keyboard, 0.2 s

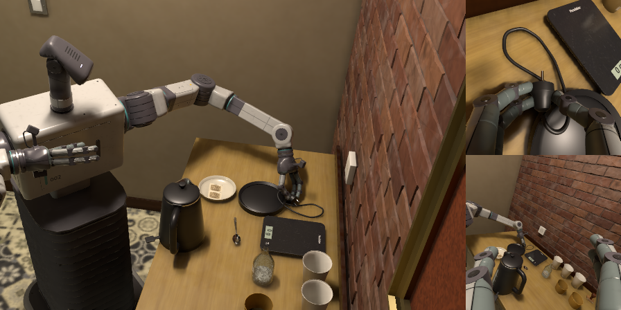R -332 783 1049, 88 7 47, 45 -43 -78, 126, tips 0 -75 146, 12 74 147, -12 74 147. L 285 1254 1447, 18 81 -56, -73 -28 -63, 22, tips 0 19 143, 12 -22 146, -12 -18 145. Camera 1286, 3 60 80, 100 -5 0

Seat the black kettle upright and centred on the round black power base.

L> d1 r5 w1 x15 thumb 0 1 1 index 0 -1 1 middle 0 -1 1
